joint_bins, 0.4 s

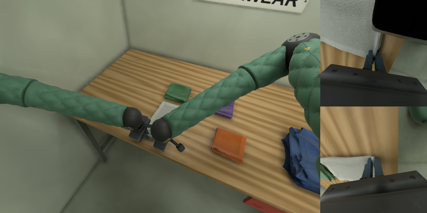R joints 88 24 -124 129 48 -76 52, 513 -21 816, 31 -7 -95, -86 41 -31, 7. L joints 81 41 -116 129 46 -61 -14, 553 72 816, 25 -19 -95, -87 39 -31, 8. Torso joints 735. Base. Head 0 48. Camera 139 3 1492, 66 0 -75, 0 -100 0

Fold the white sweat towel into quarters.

130 131 131 129 134 131 125 11 131 128 129 128 136 127 125 17 128 128 128 128 128 128
